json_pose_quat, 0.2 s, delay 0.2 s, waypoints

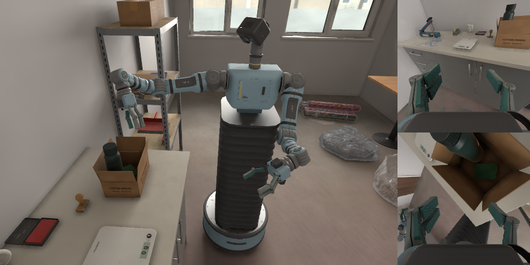R 348 -558 1162, 32 28 -90, -65 -63 -43, 103. L 561 -37 1050, 44 -85 -30, -90 -43 -9, 96. Camera 1231 -205 1695, -85 -6 -53, -7 100 0
{"right": {"position": [0.348, -0.558, 1.162], "rotation": [0.198, -0.898, 0.381, -0.096], "gripper": 0.103}, "left": {"position": [0.561, -0.037, 1.050], "rotation": [0.284, 0.669, -0.451, 0.518], "gripper": 0.096}}

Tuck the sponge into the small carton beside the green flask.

{"done": true}
